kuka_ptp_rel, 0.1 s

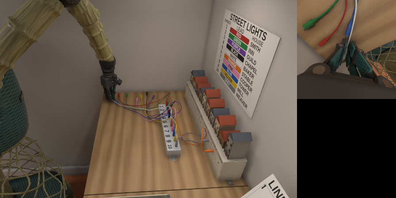R joints 133 -7 36 108 -36 -33 -56, 610 133 25, -2 4 -100, -89 -46 0, 9. Torso joints 559. Base. Camera 483 -939 718, 27 79 -55, 95 -32 1

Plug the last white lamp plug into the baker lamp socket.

PTP_REL {A1 1.50, A2 0.97, A3 0.60, A4 0.02, A5 1.09, A6 -1.56, A7 0.43}
GRIP(0.0)
